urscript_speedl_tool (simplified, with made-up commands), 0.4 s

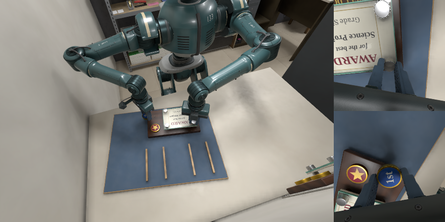R -154 616 430, 0 100 0, -66 0 75, 45. L 79 619 381, 0 100 0, 97 0 -24, 20. Base. Camera 685, -7 81 59, 100 8 0

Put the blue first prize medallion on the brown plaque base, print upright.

right: speedl(in_tool([-0.045, -0.017, -0.003, 0.00, -0.01, 0.68]), a=5)
right: rq_move(174)
left: speedl(in_tool([0.000, 0.000, 0.000, 0.00, 0.00, 0.00]), a=5)
left: rq_move(255)
set_base([0.000, 0.000, 0.000])
